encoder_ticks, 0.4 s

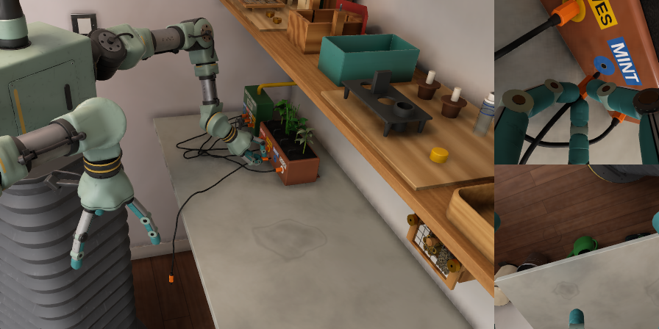R joints 107 35 -96 124 -109 103 146, 386 -121 1150, 0 0 -100, 0 100 0, 142, tips 0 -82 147, 71 41 147, -71 41 147. L joints 51 88 -121 100 -2 -54 -18, 274 686 853, 48 54 -69, 46 52 72, 9, tips 0 19 146, 9 -1 143, -9 -2 144. Torso joints 489. Base. Camera 902 -577 1765, -39 73 -56, 86 51 7
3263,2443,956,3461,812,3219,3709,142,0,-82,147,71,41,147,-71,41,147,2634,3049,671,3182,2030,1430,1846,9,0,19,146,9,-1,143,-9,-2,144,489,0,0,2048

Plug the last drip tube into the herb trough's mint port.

3264,2443,956,3462,812,3219,3710,142,0,-82,147,71,41,147,-71,41,147,2631,3042,671,3170,2027,1434,1854,0,0,19,146,-1,-1,138,2,0,138,489,0,0,2048
